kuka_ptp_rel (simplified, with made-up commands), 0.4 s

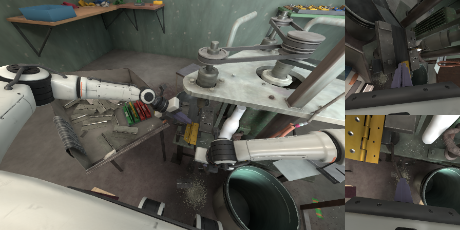R joints 83 23 -118 114 -125 68 -77, 390 -75 512, 24 0 -97, 0 -100 -1, 0. L joints 85 40 -110 92 110 -25 40, 540 43 601, 25 -66 -71, 0 -73 68, 1. Torso joints 112. Head 15 48. Camera 146 20 1080, 65 17 -74, 26 -97 0

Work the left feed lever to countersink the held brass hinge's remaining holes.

R: PTP_REL {A1 -5.29, A2 -2.08, A3 -2.60, A4 -4.97, A5 -5.07, A6 -2.54, A7 0.98}
L: PTP_REL {A1 -3.31, A2 -3.62, A3 6.02, A4 -9.66, A5 5.13, A6 -5.97, A7 -7.60}
L: GRIP(0.4)
